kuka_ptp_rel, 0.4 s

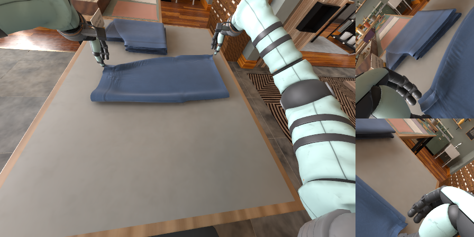R joints 92 62 -36 64 81 -88 53, 783 -361 62, 6 -1 -100, 98 -16 6, 28, tips 13 19 105, 18 59 105, 3 59 105. L joints 118 52 -77 79 95 -79 72, 732 92 61, 0 0 -100, -99 17 0, 27, tips 13 -19 104, 18 -59 105, 3 -58 106. Torso joints 50. Base. Head -16 33. Camera 299 -26 325, 49 -23 -84, -25 -96 12

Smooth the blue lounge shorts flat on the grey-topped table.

R: PTP_REL {A1 -1.87, A2 0.86, A3 -2.12, A4 1.74, A5 0.28, A6 2.23, A7 1.07}
R: GRIP(14.1)
R: SET_thumb({thumb_x 0.2, thumb_y 5.3, thumb_z 0.1})
R: SET_index({index_x 0.0, index_y -5.9, index_z 0.1})
R: SET_middle({middle_x 0.0, middle_y -6.1, middle_z 0.0})
L: PTP_REL {A1 -2.06, A2 1.00, A3 -0.56, A4 2.99, A5 -2.58, A6 1.63, A7 1.78}
L: GRIP(12.6)
L: SET_thumb({thumb_x 0.1, thumb_y -6.3, thumb_z 0.1})
L: SET_index({index_x 0.0, index_y 5.9, index_z 0.0})
L: SET_middle({middle_x 0.0, middle_y 5.5, middle_z 0.1})
